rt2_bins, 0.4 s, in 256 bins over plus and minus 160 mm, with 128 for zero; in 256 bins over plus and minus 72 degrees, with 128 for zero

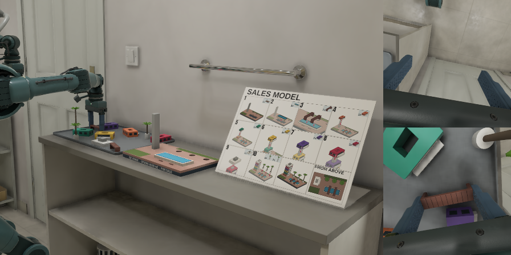R 575 6 826, 0 0 -100, 5 100 0, 77. L 324 262 985, 0 0 -100, 0 100 0, 110. Base. Camera -482 -1540 1216, 72 66 -21, 68 -74 2

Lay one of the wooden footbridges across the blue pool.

0 121 126 144 128 128 127 99 128 128 128 128 128 128 0 128 128 128
